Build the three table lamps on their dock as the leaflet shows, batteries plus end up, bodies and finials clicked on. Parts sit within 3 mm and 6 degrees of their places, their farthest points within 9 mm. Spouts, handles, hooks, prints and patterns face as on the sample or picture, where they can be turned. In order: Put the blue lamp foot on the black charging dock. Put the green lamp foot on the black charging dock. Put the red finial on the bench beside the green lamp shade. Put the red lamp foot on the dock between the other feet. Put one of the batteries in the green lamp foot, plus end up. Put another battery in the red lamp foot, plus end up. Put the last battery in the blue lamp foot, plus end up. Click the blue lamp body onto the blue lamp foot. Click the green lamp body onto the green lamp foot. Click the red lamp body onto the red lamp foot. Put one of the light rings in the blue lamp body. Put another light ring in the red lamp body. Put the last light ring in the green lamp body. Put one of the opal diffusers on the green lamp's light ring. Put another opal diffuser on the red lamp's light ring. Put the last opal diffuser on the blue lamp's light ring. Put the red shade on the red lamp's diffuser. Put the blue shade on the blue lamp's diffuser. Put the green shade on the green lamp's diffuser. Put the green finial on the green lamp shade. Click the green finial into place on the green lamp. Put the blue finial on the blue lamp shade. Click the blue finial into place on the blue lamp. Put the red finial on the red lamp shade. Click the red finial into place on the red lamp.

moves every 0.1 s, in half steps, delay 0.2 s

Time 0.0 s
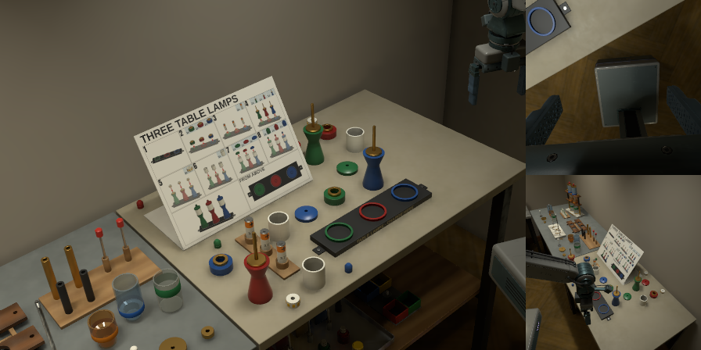C535 R621705600501600500597499524110e652612525

hold
R500494500
R500482500e500482500
R500464500e500464500
R500450500e500452500
R500444500e501454497
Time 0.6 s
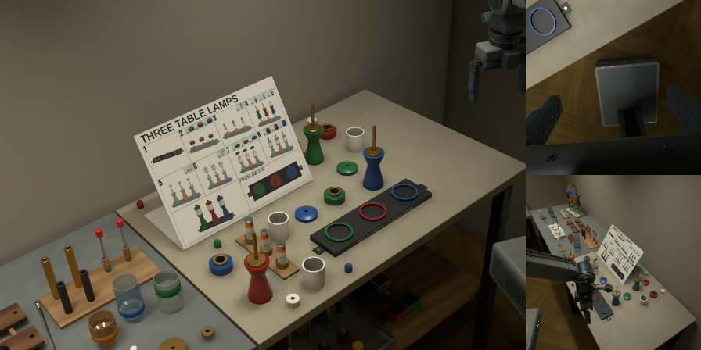C535 R621701600501600500597499524110e652608525

R500450500e501456497
R500456500e500458500
R500460500e500458500
R500462500e499458503
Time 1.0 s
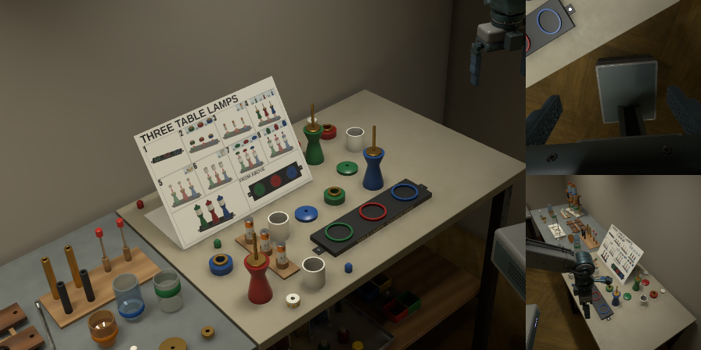C535 R621690600501600500597499524110e652599524

R502476499e498462505
hold
R500500500
hold
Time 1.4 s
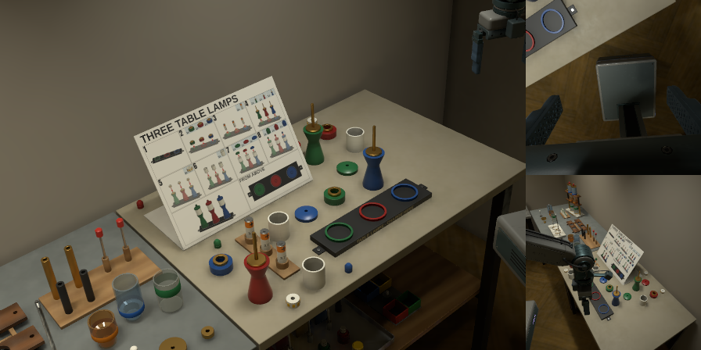C535 R622685600501600500597499524110e652592525

hold
hold
B500500502
B500500507
B500500515
